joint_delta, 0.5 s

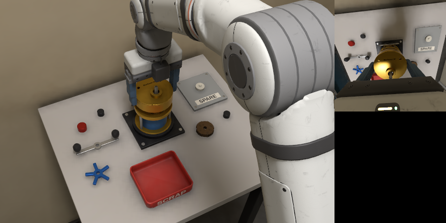R joints 3 31 91 0 58 -4, 629 -30 116, 0 0 -100, 1 -100 0, 87. Torso joints 368. Camera 92 220 763, 56 -30 -77, -44 -90 3

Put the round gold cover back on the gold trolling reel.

R500508504500489500490
